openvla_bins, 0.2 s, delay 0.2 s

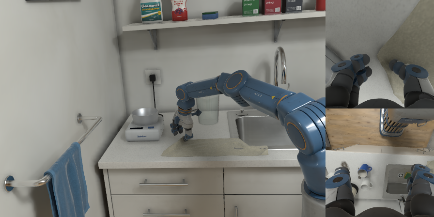R 804 -152 1057, 8 95 30, -99 4 15, 115, tips 0 -72 116, 15 70 117, -15 70 117. L 86 112 1508, -6 83 55, 55 49 -68, 35, tips 0 30 116, 15 -28 118, -15 -27 117. Camera 1514, -8 -95 -30

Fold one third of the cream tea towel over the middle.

128 128 128 128 128 128 255 128 128 128 128 128 128 128 128 128 132 115 108 116 94 105 121 128 136 128 128 118 128 128 119 128
